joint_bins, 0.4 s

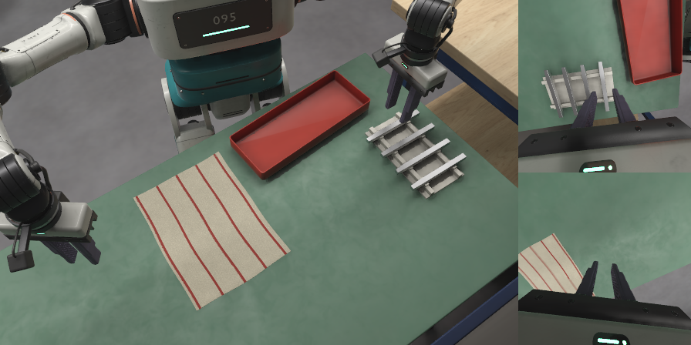R joints 113 46 -99 68 -78 103 -139, 539 -353 999, -1 0 -100, -31 -95 0, 32. L joints 102 76 -84 123 103 -104 -24, 347 334 942, -1 0 -100, -95 -30 0, 38. Torso joints 277. Camera 922 -88 1763, -52 9 -85, 24 97 -5

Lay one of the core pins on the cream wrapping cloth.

127 130 128 128 128 126 126 64 127 128 128 129 127 129 128 75 128
